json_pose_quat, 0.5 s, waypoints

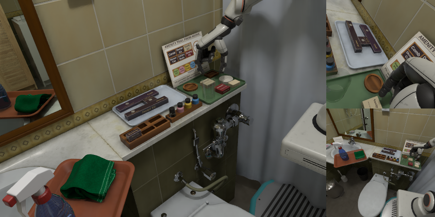R 564 39 81, -13 7 -99, 84 54 -7, 37, tips 22 26 177, 22 107 178, 9 62 106, -14 57 94, -30 55 84. Base. Camera -34 878 577, 63 -55 -55, -71 -69 -12
{"arm": {"position": [0.564, 0.039, 0.081], "rotation": [0.074, -0.480, -0.874, 0.002], "gripper": 0.037, "thumb": [0.022, 0.026, 0.177], "index": [0.022, 0.107, 0.178], "middle": [0.009, 0.062, 0.106], "ring": [-0.014, 0.057, 0.094], "little": [-0.030, 0.055, 0.084]}, "base": [0.000, 0.000, 0.000]}

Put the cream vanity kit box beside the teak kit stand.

{"arm": {"position": [0.571, 0.030, 0.079], "rotation": [0.123, -0.695, -0.706, -0.065], "gripper": 0.038, "index": [0.022, 0.108, 0.178], "middle": [0.009, 0.062, 0.105], "ring": [-0.014, 0.057, 0.093], "little": [-0.030, 0.055, 0.085]}}
